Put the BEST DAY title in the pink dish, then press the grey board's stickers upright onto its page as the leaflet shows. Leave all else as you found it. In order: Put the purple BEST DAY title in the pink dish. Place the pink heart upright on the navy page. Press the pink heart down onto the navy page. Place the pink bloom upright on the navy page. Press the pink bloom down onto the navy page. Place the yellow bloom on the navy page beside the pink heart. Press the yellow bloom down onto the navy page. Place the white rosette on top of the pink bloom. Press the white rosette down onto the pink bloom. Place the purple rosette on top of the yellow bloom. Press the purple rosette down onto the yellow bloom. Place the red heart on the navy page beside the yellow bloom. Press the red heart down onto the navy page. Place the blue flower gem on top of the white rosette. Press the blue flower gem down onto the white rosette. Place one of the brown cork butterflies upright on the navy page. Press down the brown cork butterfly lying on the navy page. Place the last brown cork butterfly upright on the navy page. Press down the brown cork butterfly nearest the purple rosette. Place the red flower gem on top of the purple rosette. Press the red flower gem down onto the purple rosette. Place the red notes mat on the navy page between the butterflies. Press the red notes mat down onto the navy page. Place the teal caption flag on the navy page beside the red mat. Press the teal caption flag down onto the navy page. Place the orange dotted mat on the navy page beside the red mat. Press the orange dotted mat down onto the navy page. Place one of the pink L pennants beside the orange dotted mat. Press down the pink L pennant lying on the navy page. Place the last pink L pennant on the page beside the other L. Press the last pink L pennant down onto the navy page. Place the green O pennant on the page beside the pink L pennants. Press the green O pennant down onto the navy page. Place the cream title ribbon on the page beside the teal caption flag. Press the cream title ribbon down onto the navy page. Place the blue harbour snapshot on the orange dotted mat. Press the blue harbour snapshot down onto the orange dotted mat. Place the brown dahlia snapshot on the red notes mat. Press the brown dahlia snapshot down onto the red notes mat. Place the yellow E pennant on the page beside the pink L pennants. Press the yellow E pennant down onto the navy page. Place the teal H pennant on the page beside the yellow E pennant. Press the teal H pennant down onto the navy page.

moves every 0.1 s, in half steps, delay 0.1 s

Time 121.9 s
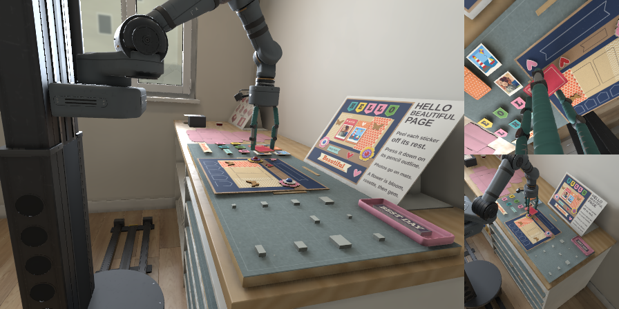C514 R527544456501600501552500415070e490428436

R474500370498408502500
R474500370498408502500
R474500372498410502500
R478506388498410502500
R483512411498410502500
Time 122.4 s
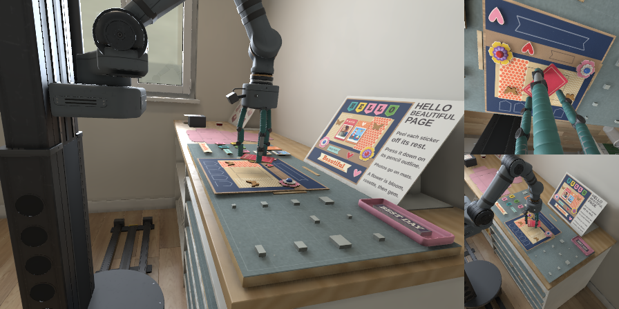C514 R520544425500600501597500476070e486424417

R489520447496428500500
R497524478498448500500
R500516496498472500500
hold
hold
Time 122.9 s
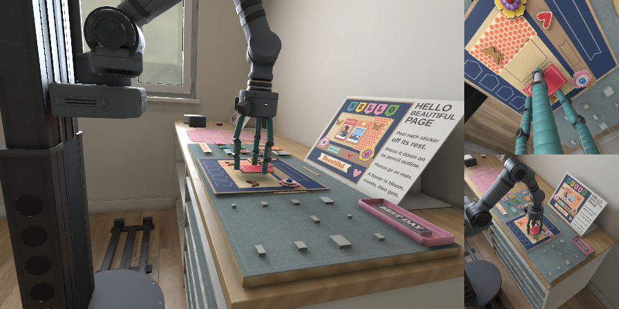C514 R518549415499600499597501526070e486426410

R500500500500500500500
hold
R500502500e496508497
R500512502
R500522500502500498500
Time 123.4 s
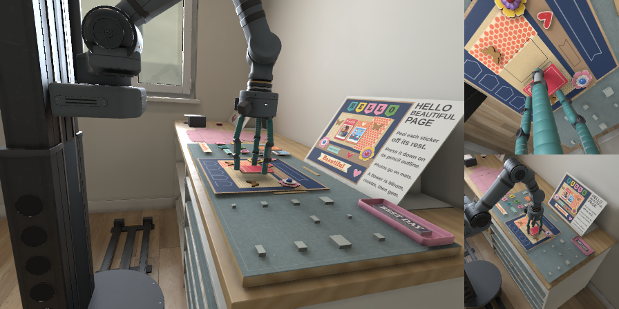C514 R518549415499600499597501526070e486427410

R500524500
R500516500
R500510500
R500506500500500500510
R500502500500500500507
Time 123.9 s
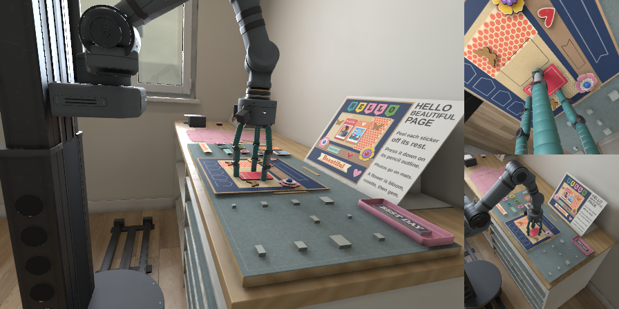C514 R518554415500600499597500526070e488430410

hold
hold
hold
hold
R500490500
R502480500
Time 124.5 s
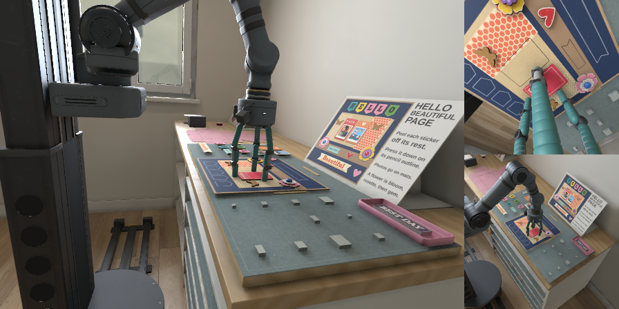C514 R518554415500600499597500526077e487429410

R506484501
R510496503500500500460
R513502504498500500460
R513500504498500500460
R513500504500500500460
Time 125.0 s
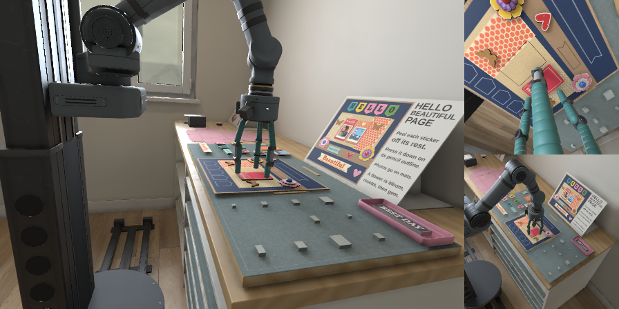C514 R520551415500600499596500526073e488429410

R510500503500500500467
hold
hold
R500506500
R500512500
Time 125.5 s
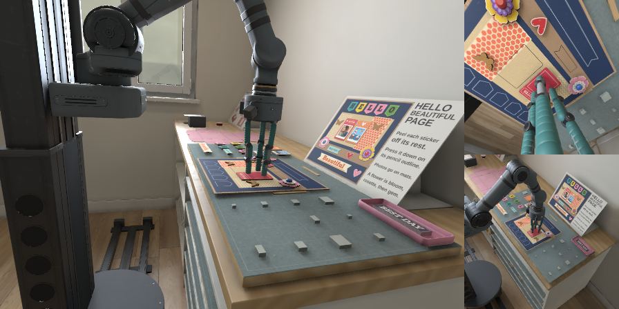C514 R522551416500600499597501526032e489430411

R502512500
R500510500
R500508500
hold
hold
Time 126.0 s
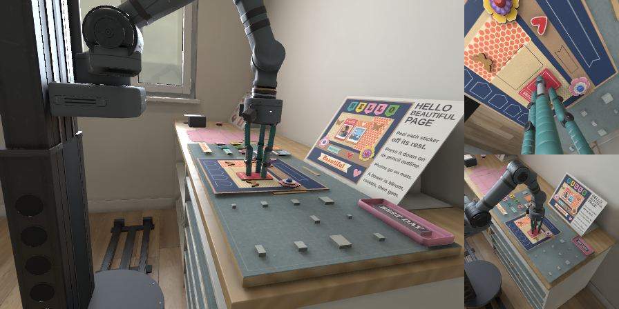C514 R522553416500600499597500526032e490431411

R500494500
R500478502500498500500
R497462510500490500500
R489454528500480500522
R476468565500468500500
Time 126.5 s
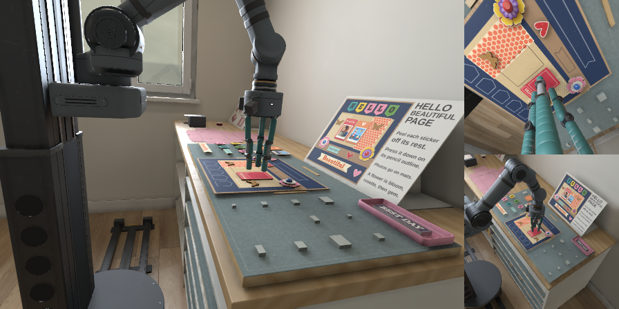C514 R521546419500600499594500534034e486426412

R464488599500460500500
R458498616500456500500
R459500620500454502500
R457500620500454502500
R457500620502456502500
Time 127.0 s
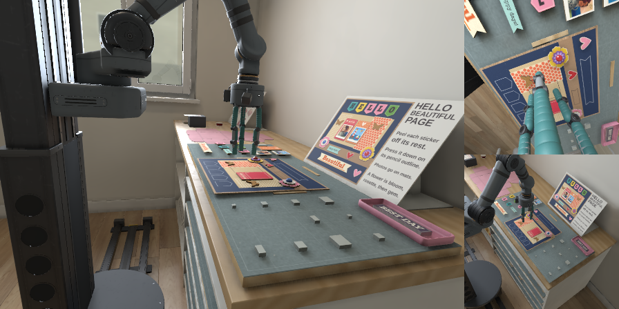C514 R510544450501600499573500569054e481423432

R457500620502456500500e479506573
R458500618502454500500e479510571
R463504603502454502500e486512564
R470512582502456502500
R482520549500466502500
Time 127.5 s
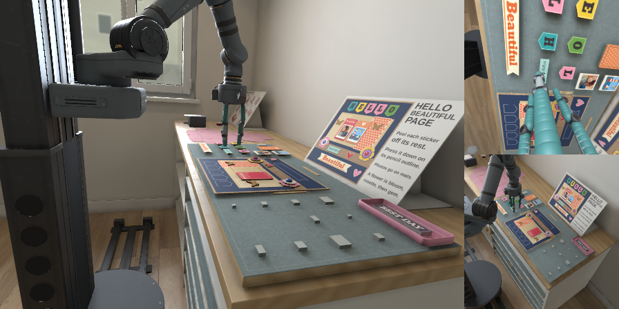C514 R500545479501600499537500593054e477425451

R495522521502476500500
R500514504502488500500
R500504498502496500500
hold
hold
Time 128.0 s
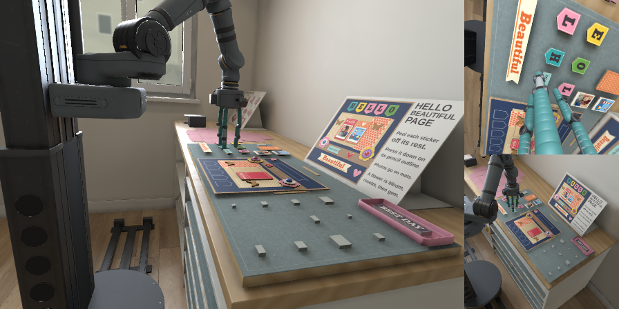C514 R499548482501600500526500597054e477427454

R500512500500500500493
R498522500500502502500
R500522500
R500514500
R500508500
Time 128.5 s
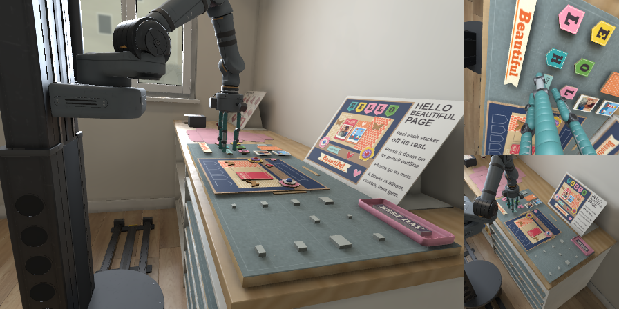C514 R499553482500600500527500596047e479430456

R500506500
hold
hold
R500500500500500500482
hold
hold
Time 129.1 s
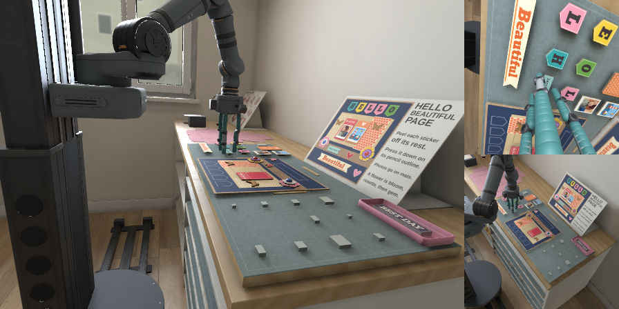C514 R499553482500600500527500596047e479430456

hold
hold
hold
hold
R500498500500500500495
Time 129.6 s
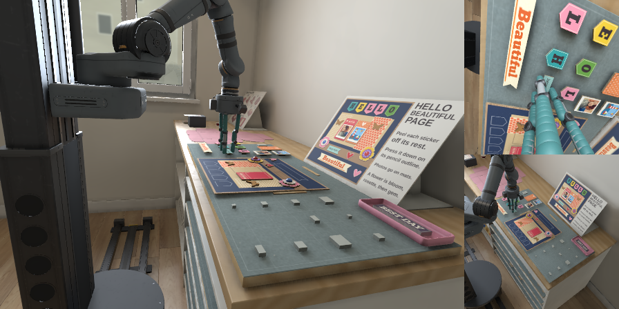C514 R499553482500600500527500596033e479431456

hold
hold
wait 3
R500490500
R500476500500502500500
R503466496500520500500
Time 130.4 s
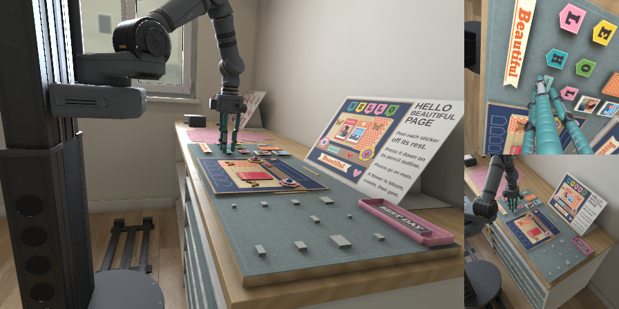C514 R499552482500600500527500596033e479430456

R510462485500546500500
R528472464500572500500
R545484442500592500500
R558494428500600500500
R563498422500602500500
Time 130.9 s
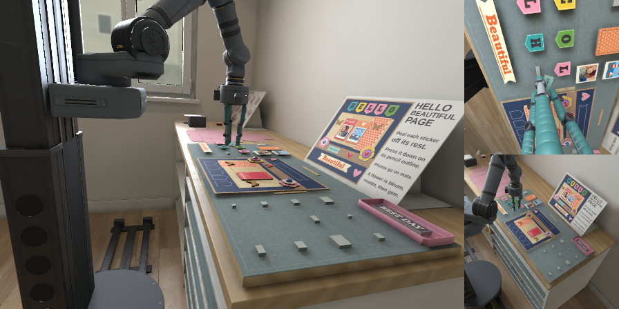C514 R506544472500600501578499563033e481425444

R564500417498602498500e525512444
R564500417498602498500
R562500418500602498500
R563500420500602498500
R563502420500602500500
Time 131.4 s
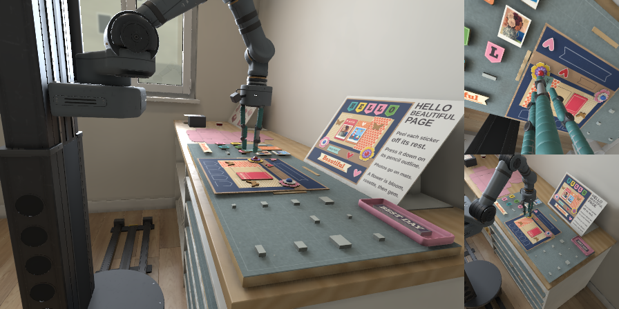C514 R522544451500600500598500480033e487427432

R563500420500600500500
R561500422498600498500
R558502428498602498500
R545510444498602498500
R530518462498598498500
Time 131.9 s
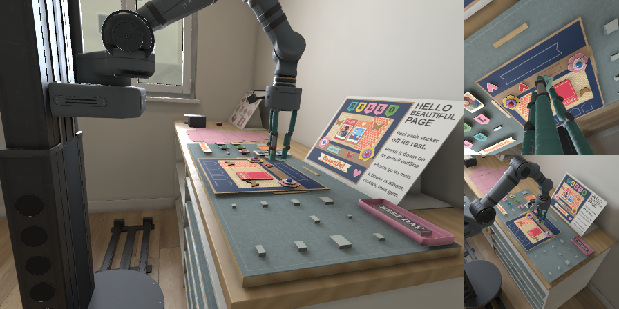C514 R538544430499600500538500407033e496432420

R514522482498580498500
R505518495500556498500
R502512500500530498500
hold
hold
